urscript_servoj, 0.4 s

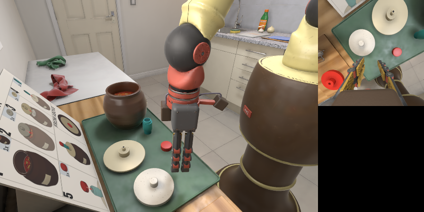R joints -29 26 33 90 0 30 29, 524 273 80, 0 0 -100, 0 -100 0, 44. Torso joints 243. Camera 583 590 431, -2 -85 -52, -100 3 -1
servoj([-0.5031, 0.4557, 0.5751, 1.5745, 0.0022, 0.5297, 0.5019])
rq_move(169)
set_torso([0.243])

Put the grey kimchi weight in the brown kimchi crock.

servoj([-0.4989, 0.5752, 0.5077, 1.4149, 0.0016, 0.6364, 0.4985])
